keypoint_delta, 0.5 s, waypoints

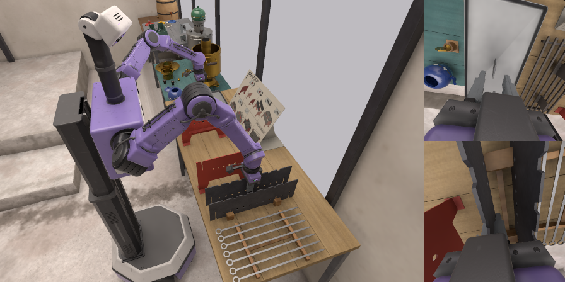R 135 911 698, -1 100 0, 30 0 -95, 7. L -101 888 1476, 0 100 0, 28 0 -96, 40. Base. Camera 991, -2 67 74, 100 3 0

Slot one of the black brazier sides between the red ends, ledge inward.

R485308566497500491506500511 L498500500500499501500499501 B500500500
